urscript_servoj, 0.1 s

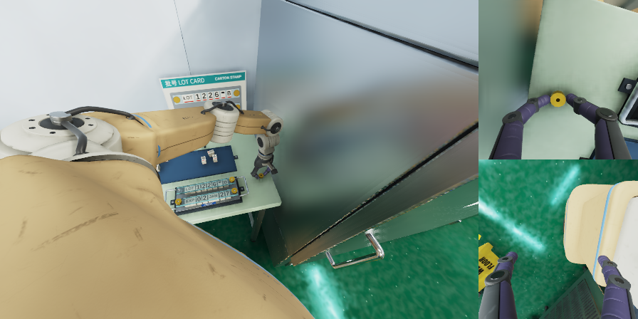R joints 9 22 -124 47 5 -24 30, -3 -304 596, 0 0 -100, 0 100 0, 126, tips 0 -74 146, 0 74 147. L joints 67 16 -91 37 -67 -8 92, 463 276 867, 0 0 -100, -95 31 0, 24, tips 0 20 146, 0 -20 146. Torso joints 654. Base. Head 43 50. Camera 70 52 1518, 46 44 -77, 68 -73 0
servoj([0.1615, 0.3781, -2.1658, 0.8136, 0.0792, -0.4114, 0.5175]) # right
rq_move(0) # right
set_thumb([0.000, -0.074, 0.146]) # right
set_index([0.000, 0.074, 0.147]) # right
servoj([1.1665, 0.2707, -1.5926, 0.6476, -1.1752, -0.1334, 1.6064]) # left
rq_move(207) # left
set_thumb([0.000, 0.020, 0.146]) # left
set_index([0.000, -0.020, 0.146]) # left
set_torso([0.654])
set_base([0.000, 0.000, 0.0000])
set_head([0.7541, 0.8796])

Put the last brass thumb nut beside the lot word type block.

servoj([1.1659, 0.2724, -1.5923, 0.6503, -1.1746, -0.1350, 1.6074]) # left
rq_move(239) # left
set_thumb([0.000, 0.017, 0.145]) # left
set_index([0.000, -0.015, 0.145]) # left
